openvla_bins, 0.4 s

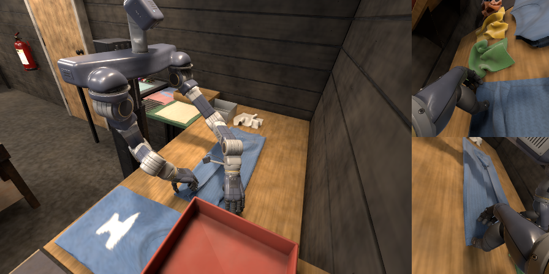R -97 221 813, -3 82 57, 84 -29 46, 43, tips 15 18 124, 21 76 126, 4 76 125, -12 77 122, -28 79 109. L 84 278 745, -5 84 54, -5 -54 84, 43, tips 15 -18 124, 21 -76 125, 4 -76 125, -12 -77 122, -28 -79 110. Base. Camera 1469, 5 -83 -55

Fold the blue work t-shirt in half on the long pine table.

127 136 134 128 128 128 116 128 128 128 128 128 128 128 128 128 128 128 128 128 128 128 128 137 134 128 128 128 115 128 129 128 128 128 128 128 128 128 128 128 128 128 128 128 128 128 128
